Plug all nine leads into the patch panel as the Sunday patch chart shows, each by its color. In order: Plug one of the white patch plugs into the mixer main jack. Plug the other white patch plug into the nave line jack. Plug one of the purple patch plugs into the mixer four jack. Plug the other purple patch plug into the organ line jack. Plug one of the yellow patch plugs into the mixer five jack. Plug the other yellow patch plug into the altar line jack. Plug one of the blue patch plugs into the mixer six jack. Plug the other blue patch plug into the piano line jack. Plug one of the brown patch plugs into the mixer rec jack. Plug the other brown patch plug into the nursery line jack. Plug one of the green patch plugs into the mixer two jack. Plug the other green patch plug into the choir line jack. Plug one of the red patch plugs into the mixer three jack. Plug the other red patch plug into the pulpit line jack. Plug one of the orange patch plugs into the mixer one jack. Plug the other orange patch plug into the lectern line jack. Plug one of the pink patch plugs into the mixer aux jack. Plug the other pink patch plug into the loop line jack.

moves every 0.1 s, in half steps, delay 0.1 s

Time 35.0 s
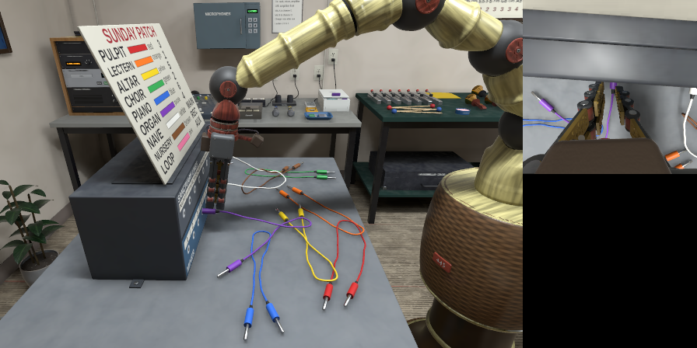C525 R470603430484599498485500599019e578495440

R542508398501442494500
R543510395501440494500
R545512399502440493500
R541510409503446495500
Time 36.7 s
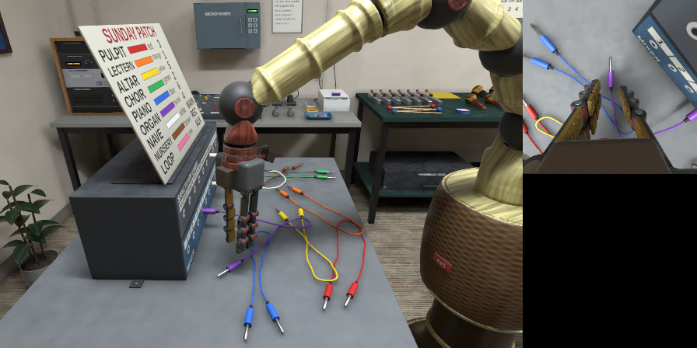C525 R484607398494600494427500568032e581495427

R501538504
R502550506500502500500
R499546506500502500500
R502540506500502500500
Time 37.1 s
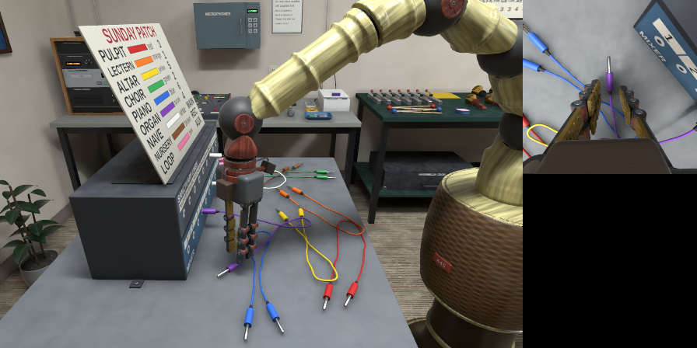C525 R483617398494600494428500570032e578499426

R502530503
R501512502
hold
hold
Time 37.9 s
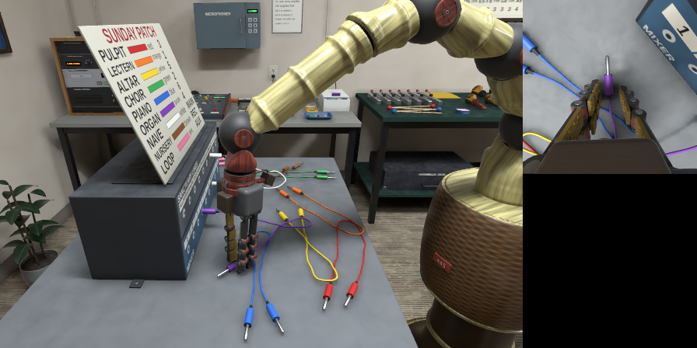C525 R483621399494600494428500570032e577501426

hold
hold
hold
hold
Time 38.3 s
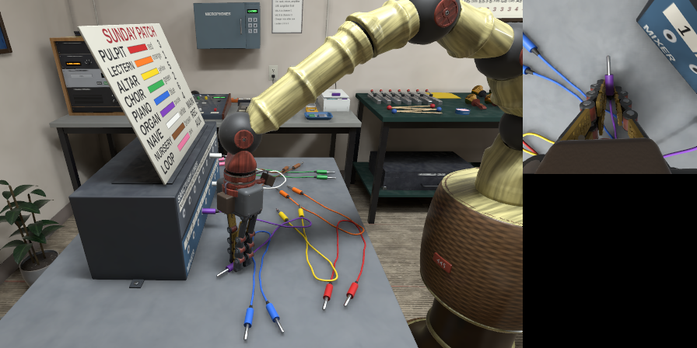C525 R483621398494600494429500570013e577501426

hold
hold
hold
hold
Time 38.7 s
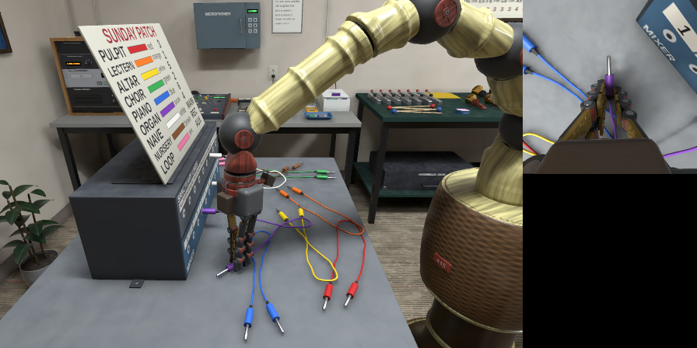C525 R483621399494600494428500570012e577501426

R503470500
R502444503500502500500
R504422515500506500500
R508424532500514500500
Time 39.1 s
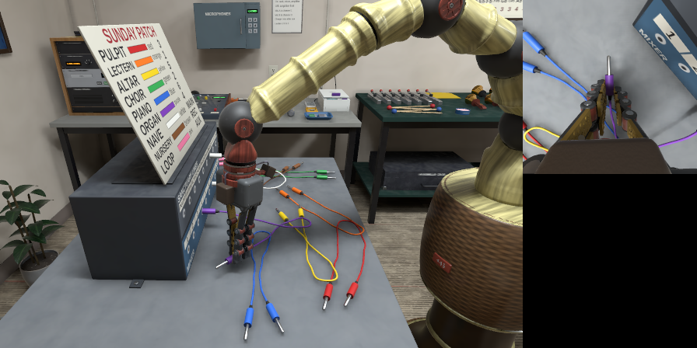C525 R484612399494600494430500571012e580496427

R507436561500530500500
R509450587500544500500
R513460601499548498500
R515460603500546497500
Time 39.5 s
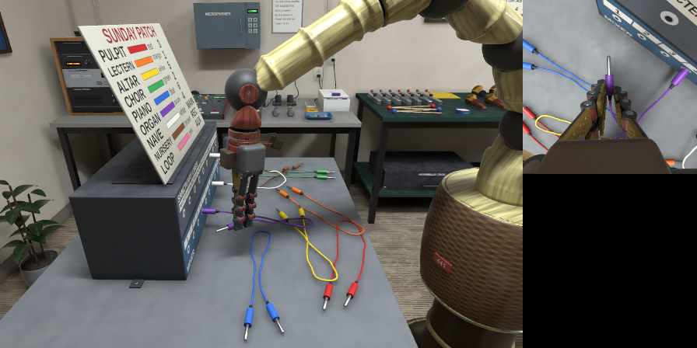C525 R485601415492600495452500588012e586488435

R513460601502544499500
R513460601502540499500
R515458600502536499500
R515458600502532499500
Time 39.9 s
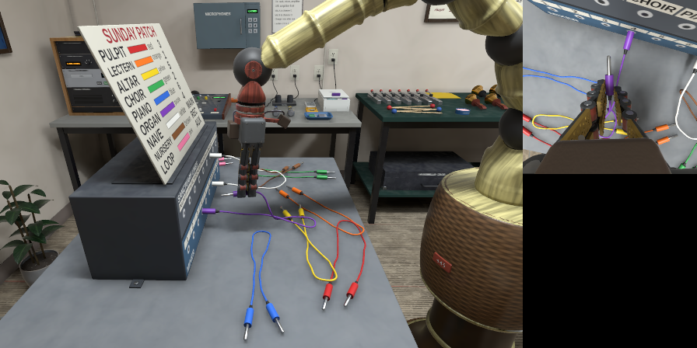C525 R488593437492600498480501598012e590483444

R512460600503528500500
R505464598503526500500
R483476582502520499500
R460490559502514499500
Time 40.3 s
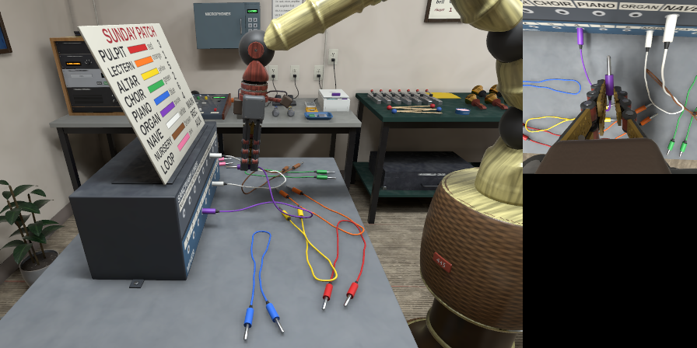C525 R488587457491600500499500600012e592481452

R448504534
R451510513501502502500
R473504501
R493496498
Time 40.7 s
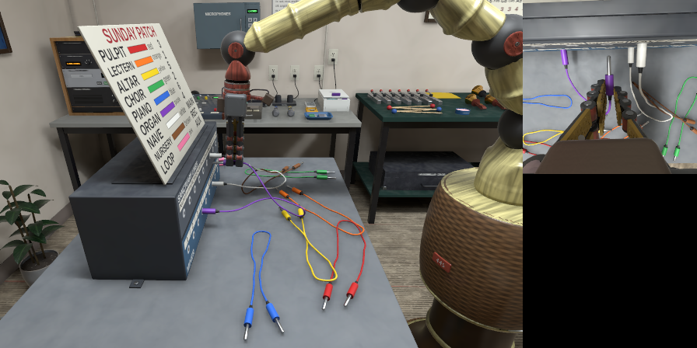C525 R478589462492600500502500600012e584488454

hold
hold
hold
hold
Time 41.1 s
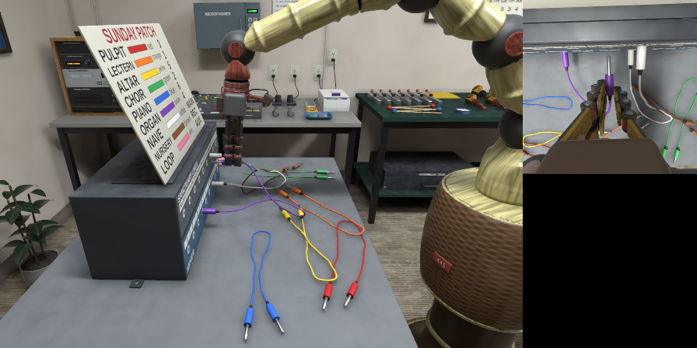C525 R478588462491600500502500600012e584488454

R500498497
R502496496
R502496496
hold
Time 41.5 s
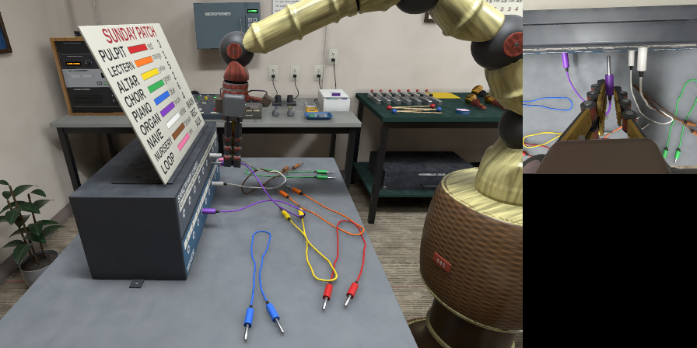C525 R477589461491600500502500600012e584488454

hold
R499494498
R494494499502500499500
R489494499
R486498498
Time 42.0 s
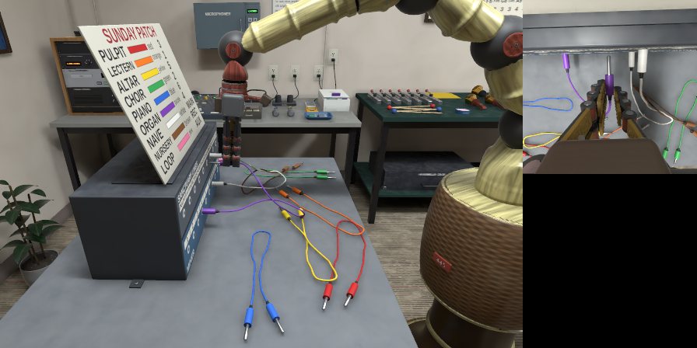C525 R476588461492600501502499600012e582489454

R482496499
R477494500
R473496501
R470496501
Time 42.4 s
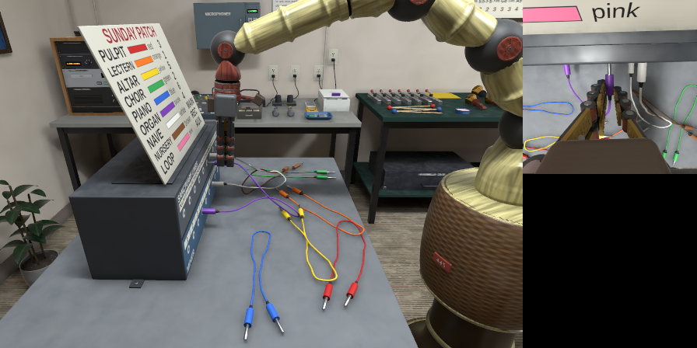C525 R472588461493600501502499600012e578494454

R467496500
R463496501
R467496500
R473496501
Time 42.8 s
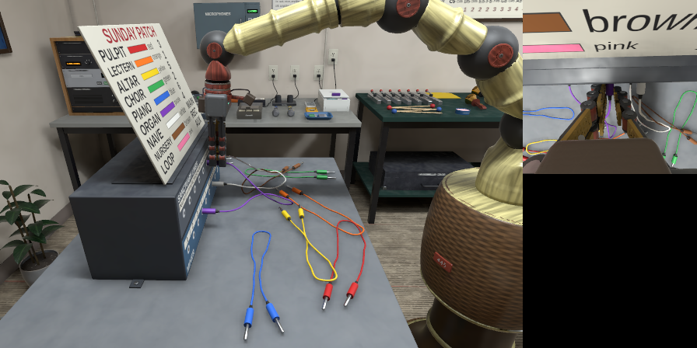C525 R467588461495600501502499600012e573500454

R480496500
R489496499
R494496499
R499496498
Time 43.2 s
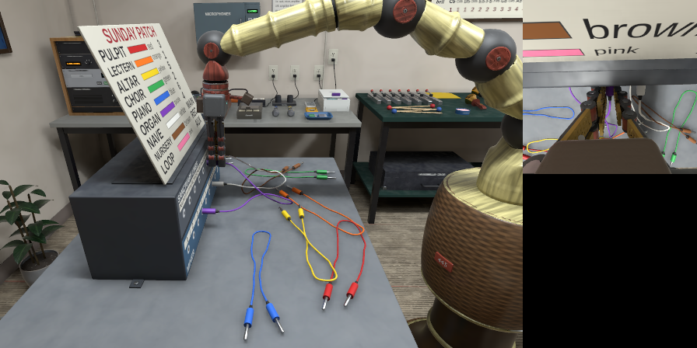C525 R467588461495600501502499600012e573499454

hold
hold
R497496500501500504510
R497496500501500504506
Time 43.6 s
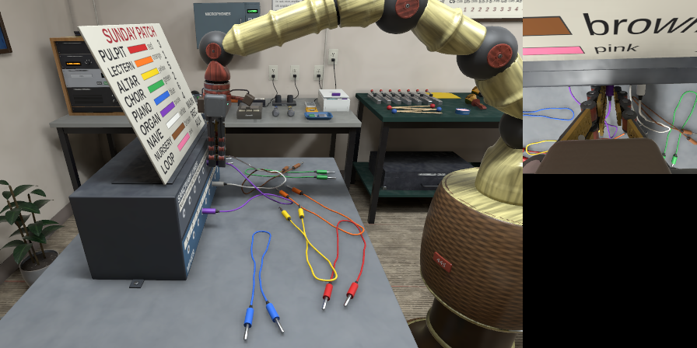C525 R467588461494600501502499600012e574498454

hold
hold
hold
hold
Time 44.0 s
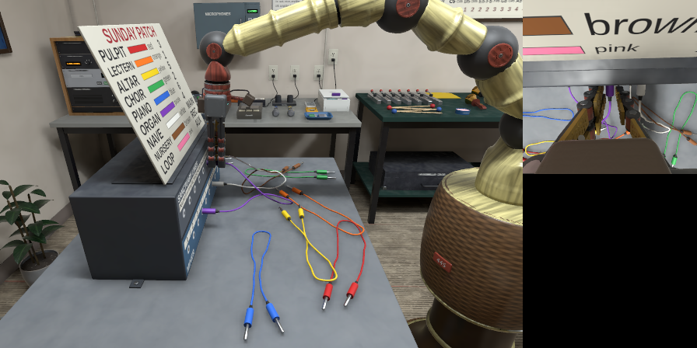C525 R466589461493600501502499600022e574498454

R509488498
R513468497
R519456495498504501505
R540472486500522503500
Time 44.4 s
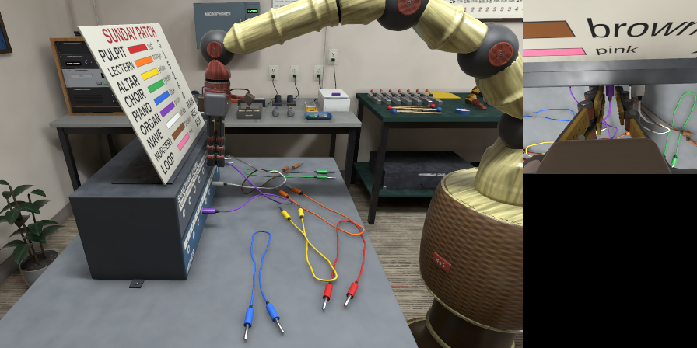C525 R467586461492600501502499600018e576495454

R563498476501540502500
R578524469502554503500
R581536467502560503500
R582546466502562503500
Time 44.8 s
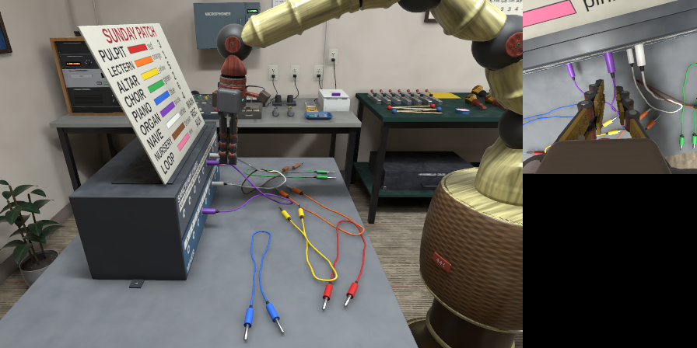C525 R480587457490599505533499595023e589484450

R582546466502562503500
R581546464502562503500
R581544464502562503500
R580544465502562503500
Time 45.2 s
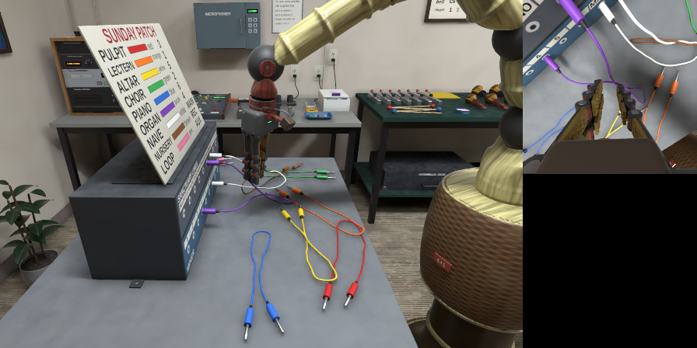C525 R497597450490599511571499571023e598479445

R578542469503560500500
R564536475503550500500
R548526480503536500500
R525512490500520500500
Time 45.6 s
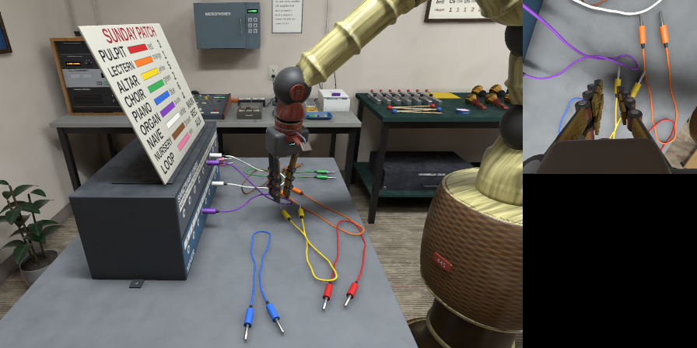C525 R511606443493598516592500538023e602477441

hold
R501496502
hold
hold
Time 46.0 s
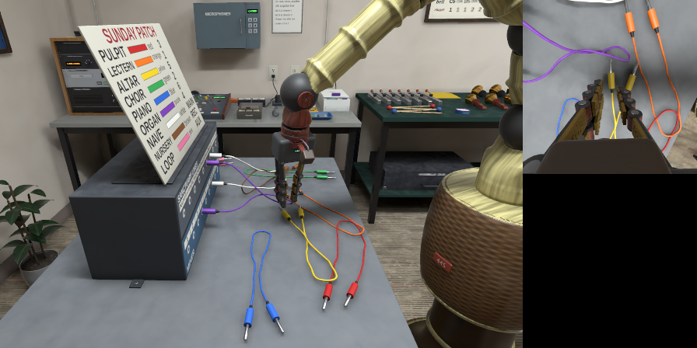C525 R513607443494599516594500533023e602477441

hold
R503496500
R504494502
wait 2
Re482498496
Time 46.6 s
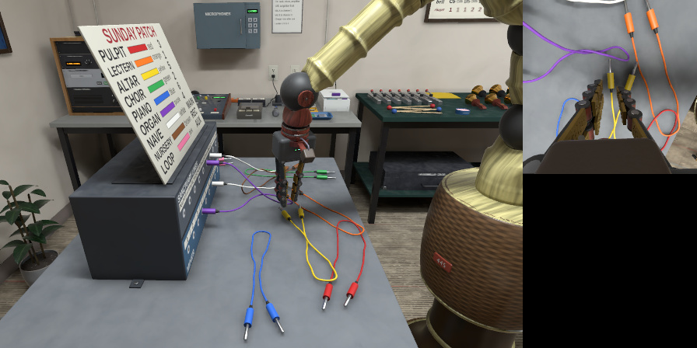C525 R514607443494599516594500533023e602477441

hold
R503510500
R506528501
R506544501503498500500
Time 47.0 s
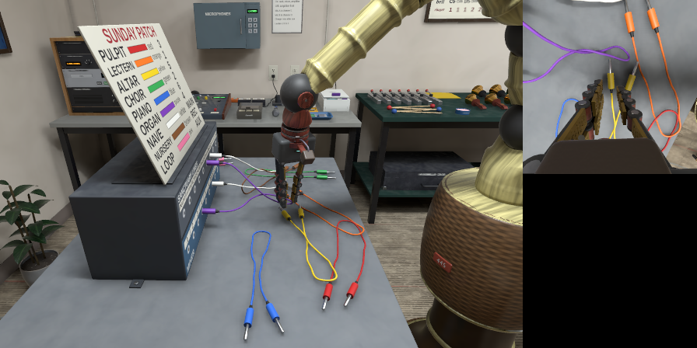C525 R514610443495599516594500533023e600478441

R506548501
R504544502
R504534502
R503520500
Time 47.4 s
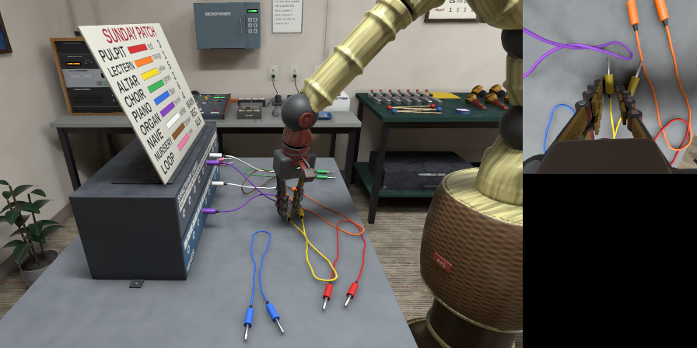C525 R514620443495598517594499534023e596482440

R503508500
hold
hold
R501500502500500500477
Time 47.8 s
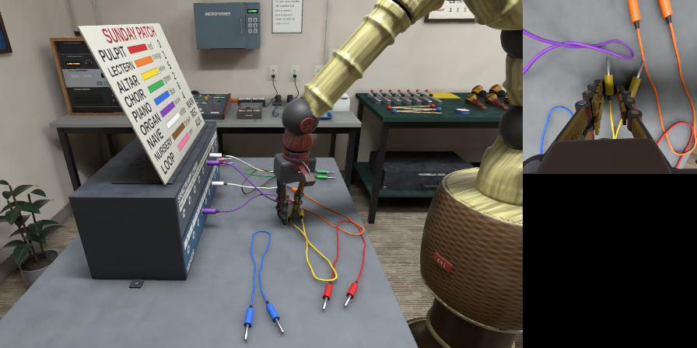C525 R514621443494598517594500534023e596482440

hold
hold
hold
hold
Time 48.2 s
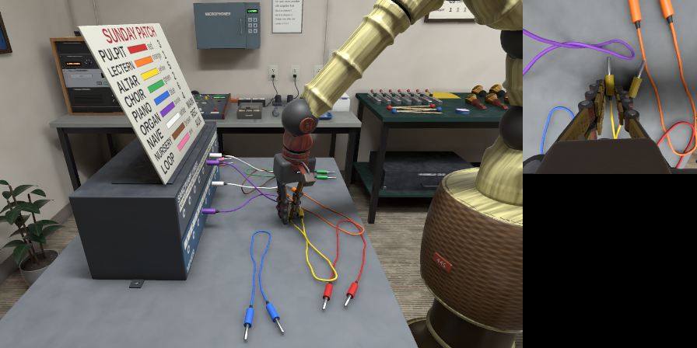C525 R514621443494598517594500534013e596482440

hold
hold
R503500500
hold
